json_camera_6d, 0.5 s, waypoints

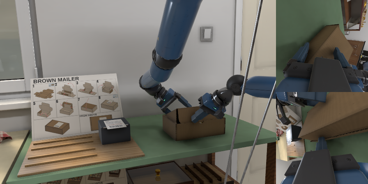R 235 109 971, -54 60 59, 84 45 31, 0. L 210 98 1122, 76 65 8, 59 -62 -53, 86. Base. Camera 376, -4 -98 -17
{"right": {"position": [0.235, 0.109, 0.971], "rotation": [0.085, -0.661, 0.745, 0.838, 0.452, 0.306], "gripper": 0.000}, "left": {"position": [0.210, 0.098, 1.122], "rotation": [0.291, -0.445, 0.847, 0.587, -0.616, -0.525], "gripper": 0.086}, "base": [0.000, 0.000, 0.000]}

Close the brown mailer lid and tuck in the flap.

{"right": {"position": [0.235, 0.109, 0.972], "rotation": [0.086, -0.660, 0.746, 0.840, 0.451, 0.303], "gripper": 0.000}, "left": {"position": [0.211, 0.107, 1.123], "rotation": [0.290, -0.443, 0.848, 0.599, -0.607, -0.522], "gripper": 0.084}, "base": [0.000, 0.000, 0.000]}
